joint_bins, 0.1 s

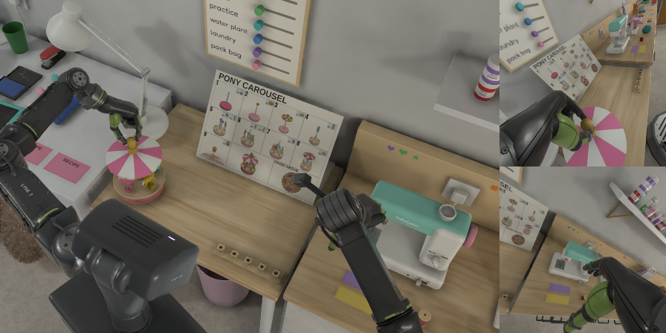R joints 109 38 -75 106 -103 97 -115, 483 -130 361, 0 0 -100, 100 0 0, 96, tips 15 -12 123, 21 106 124, 4 106 125, -13 107 122, -28 104 102. L joints 92 94 -91 74 130 -77 -41, 371 539 184, -13 -34 -93, -92 39 -1, 11, tips 16 -28 124, 15 -62 126, 7 -45 63, -10 -43 56, -22 -42 51. Torso joints 356. Base. Camera -112 -392 1329, 45 43 -78, 72 -70 3

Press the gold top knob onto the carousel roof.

128 128 128 128 128 128 128 255 128 128 128 128 128 128 128 128 128 128 128 128 128 128 128 129 128 129 128 127 127 129 0 128 128 128 128 128 128 128 128 128 128 128 128 128 128 128 128 128 128 128
